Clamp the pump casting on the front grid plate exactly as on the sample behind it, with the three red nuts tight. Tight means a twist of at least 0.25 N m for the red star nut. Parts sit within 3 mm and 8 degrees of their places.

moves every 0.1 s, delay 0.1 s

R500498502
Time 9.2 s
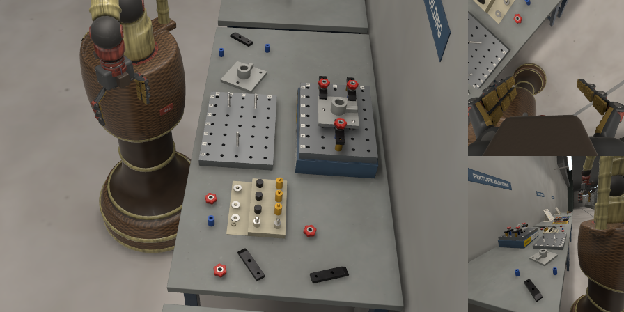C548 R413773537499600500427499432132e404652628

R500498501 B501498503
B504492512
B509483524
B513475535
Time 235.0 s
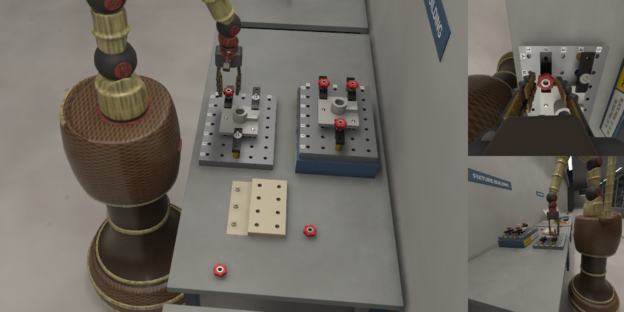C548 R490829626500600500600500507047e446668601

R498498499501442500500
R499498499501442500500
R499498499500441499500
R499499499500441499500
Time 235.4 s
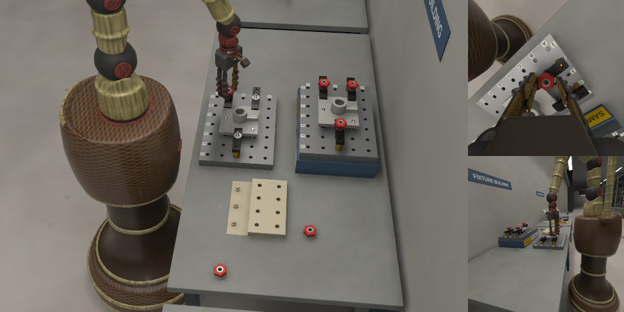C548 R490829626500600500559500581047e446667601

R499498500501443500500
R499498499501451501500
R499498499500462500479
R499499499500479500500
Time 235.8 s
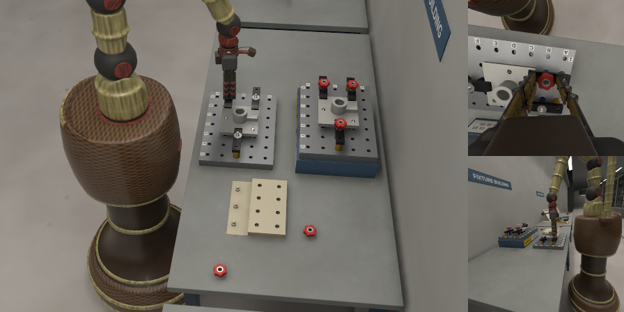C548 R490829626500600500485500599047e446667601

R499499499500493500500
R499498499
hold
hold
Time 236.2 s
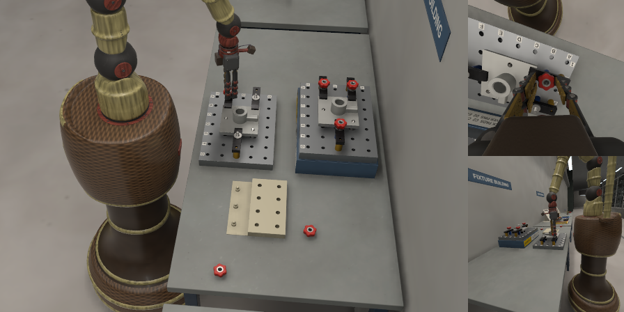C548 R490829627500600500473500596042e446668601

hold
hold
hold
hold
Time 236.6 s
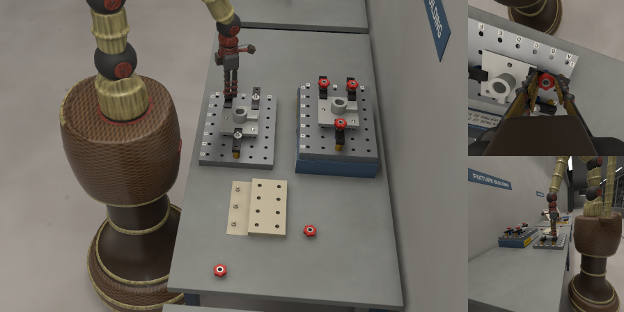C548 R490829627500600500473500596037e446667601

R499499499500503500500
R499499499500515500500
R499499499500529500500
R499499499500543500500
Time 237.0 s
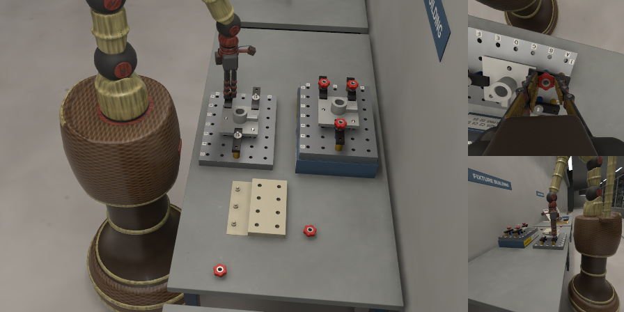C548 R490829627500600500488500599037e446667601

R499499499500553500500
R499499499499558500500
R499499499499559500500
R499499499499559500500
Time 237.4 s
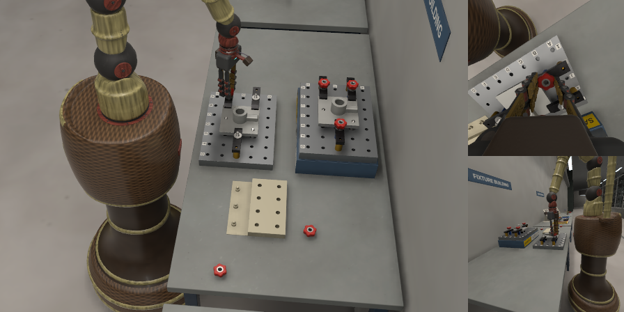C548 R490829626500600500562500578037e446667601

R499499499499559500500
R499499499499559500500
R499499499499558500500
R499499499499558500500
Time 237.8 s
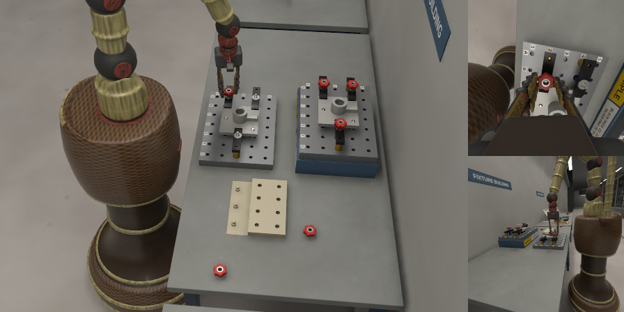C548 R490829626500600500600500502037e446667601

R499499499499559500500
R500499499500559500500
R500499499500559500500
R500499499500559500500
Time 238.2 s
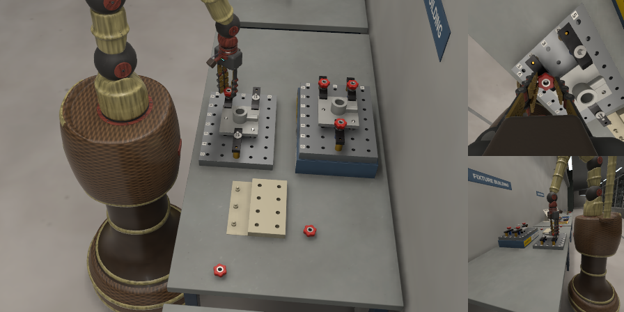C548 R490829626500600500566500425037e446667601

R500499499500559500500
R500499499500559500500
R500499499500559500500
R500499499500559500500
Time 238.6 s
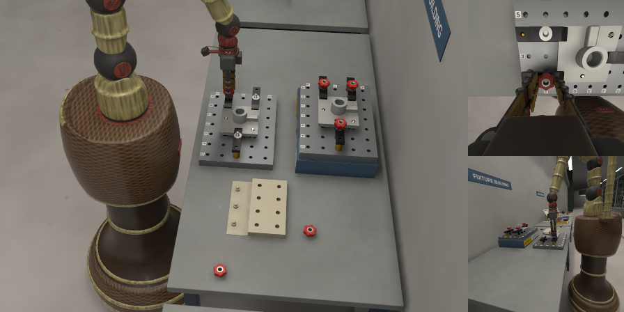C548 R490829627500600500484500401037e446667601

R500499499500559500500
R500499499499559500500
R500499499499558500500
R500499498500559500500
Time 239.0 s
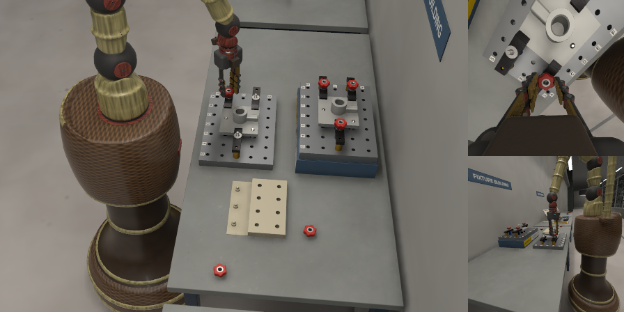C548 R490829627500600500414500449037e446667601

R500499498500559500500
R500499498499559500500
R499499498499557500500
R499499498500549500500
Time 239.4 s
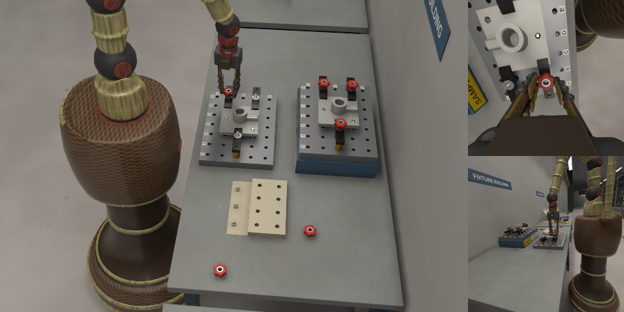C548 R490829627501600500406500533037e446668601

R499499498500538501510
R499499498500521501500
R499499498500507500500
hold
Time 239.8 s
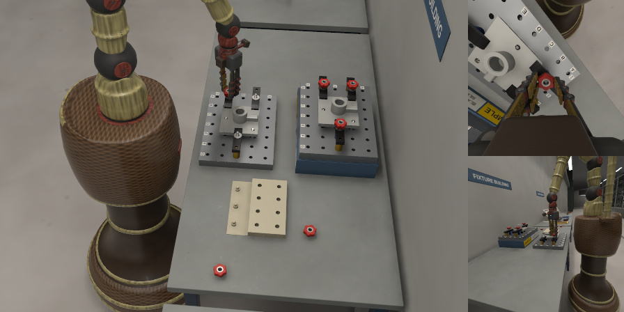C548 R490829627500600500430500571038e446668601

hold
hold
hold
hold
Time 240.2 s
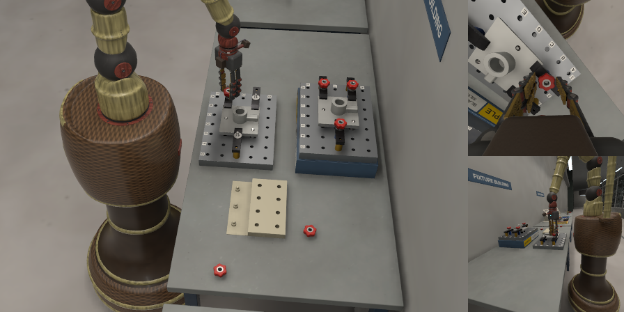C548 R490829626500600500430500572047e446668601

hold
R499498499500486500500
R499498499500470500500
R499498500500455500500
R499499500500446500500
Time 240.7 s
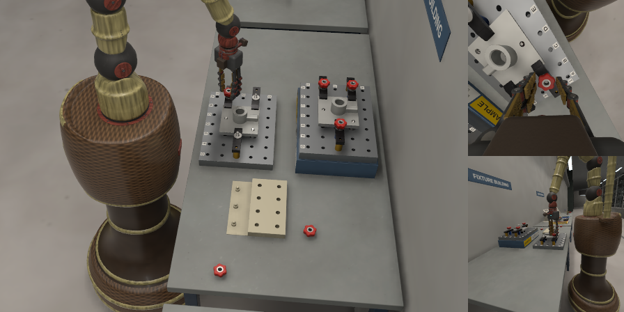C548 R490829626500600500417500555047e446668601

R499499499500442500500
R499499499500442500500
R499498499501442500500
R499498499501441501500
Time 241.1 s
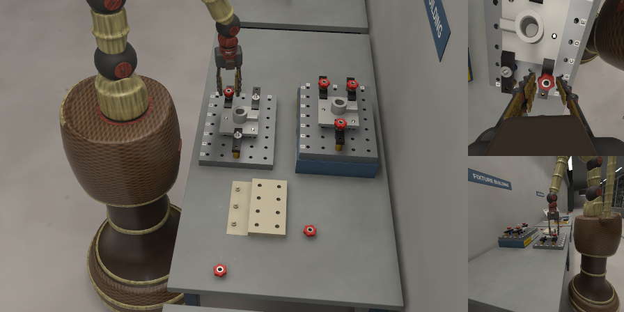C548 R490829627500600500403500475047e446668602

R499498498500441500500
R499499499500441500500
R499499499500442500500
R499498499500442500500
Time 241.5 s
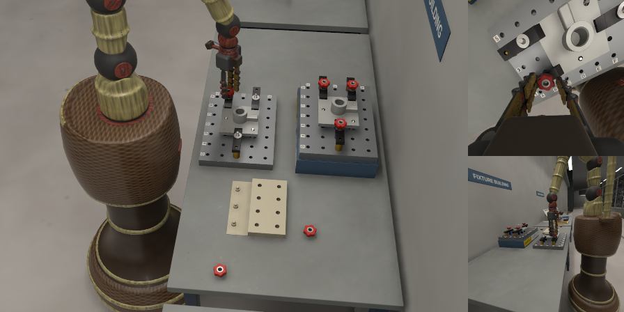C548 R490829626500600500457500410047e446668602

R499498499501441500500
R499498499501441500500
R499499499500442500500
R499499499500441500500
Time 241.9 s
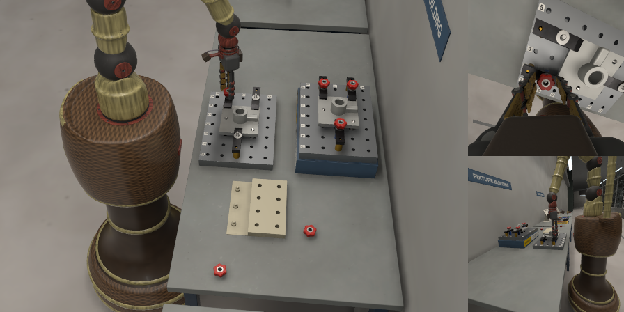C548 R490829626500600500542500409047e446668601

R499498499500441500500
R499498499500442500500
R499498499501442500500
R499499499501441500500
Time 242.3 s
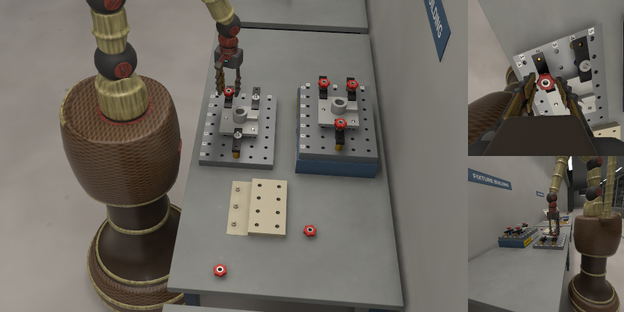C548 R490829626500600500596500474047e446668601

R499499499500441500500
R499498500500441500500
R499498500501442500500
R499498499501442500500
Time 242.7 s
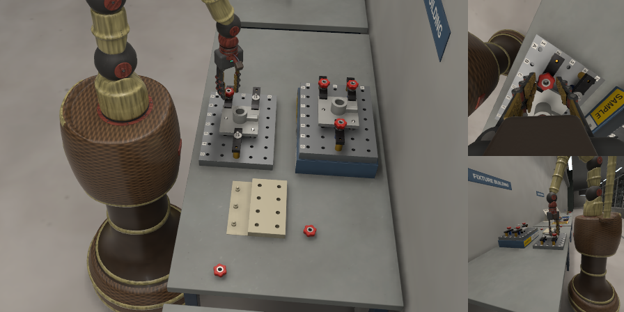C548 R490829626500600500582500557047e446668602

R499499498500441500500
R499499499500443500500
R499499500501451500500
R499498500501462500479
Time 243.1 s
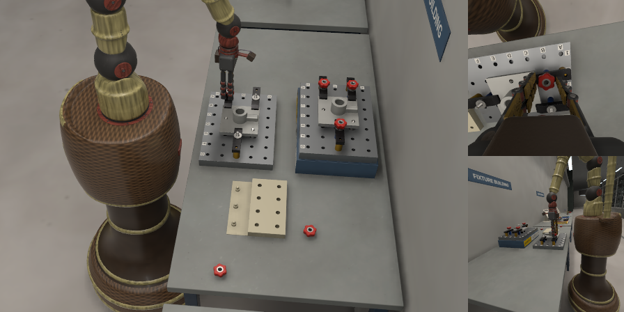C548 R490829626500600499509501600047e446668602

R499498499500479500500
R499498499500493500500
hold
hold
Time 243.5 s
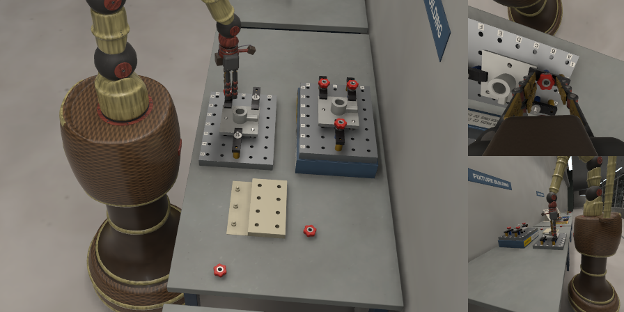C548 R490829627500600500474500596047e446668602

hold
hold
hold
hold
